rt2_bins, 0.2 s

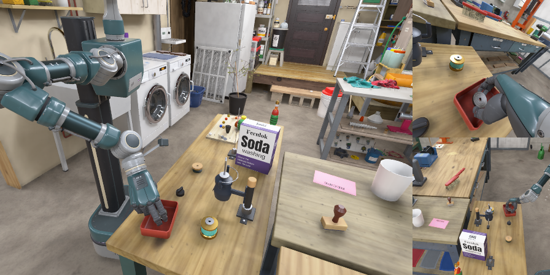R 358 -460 28, 24 9 -97, 50 -87 5, 36, tips 16 27 124, 24 77 125, 6 78 125, -10 43 56, -22 42 51. Camera 539 -923 558, -10 87 -49, 99 14 5

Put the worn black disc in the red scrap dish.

0 128 128 123 128 128 128 199 128 128 128 128 128 128 128 128 128 128 128 128 128 128 128
